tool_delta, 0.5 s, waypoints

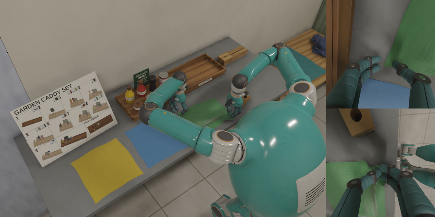R 356 1226 1066, -1 100 0, 58 1 -82, 0, tips 0 -6 146, 12 5 146, -12 4 148. L 71 1235 1103, -1 100 2, 75 2 -66, 26, tips 0 35 146, 12 -8 146, -12 -8 147. Base. Camera 2074, 0 74 67, 100 0 0

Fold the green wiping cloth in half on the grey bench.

R501519500499500503500t500532478i500477486m500472483 L500499501500500500497t500497500i500500500m500499500 B500500500
